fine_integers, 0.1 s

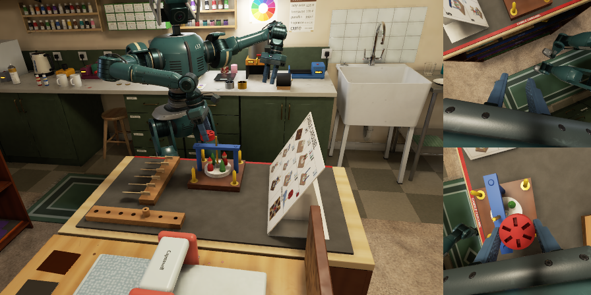R 543 -128 226, 18 20 -96, 78 -62 1, 56. L 401 272 330, 8 -31 -95, -97 -26 0, 32. Base. Camera 1513 -604 734, -77 43 -47, 50 86 -5
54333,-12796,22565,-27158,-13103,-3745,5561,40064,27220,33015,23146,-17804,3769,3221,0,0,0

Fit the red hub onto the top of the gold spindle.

52976,-9159,23264,-26819,-13504,-3711,4614,40060,27213,33015,23144,-17805,3772,3221,11,11,1
